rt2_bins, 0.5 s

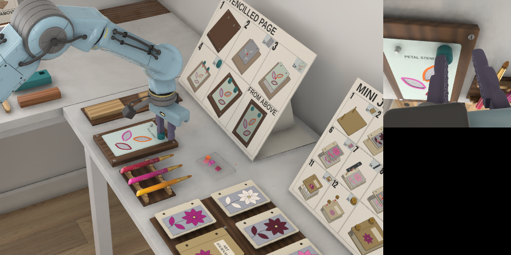R 661 40 45, 0 1 -100, 27 -96 -1, 27. Camera 87 -1064 935, 42 70 -58, 86 -50 2

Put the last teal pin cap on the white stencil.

0 137 134 152 139 119 181 159
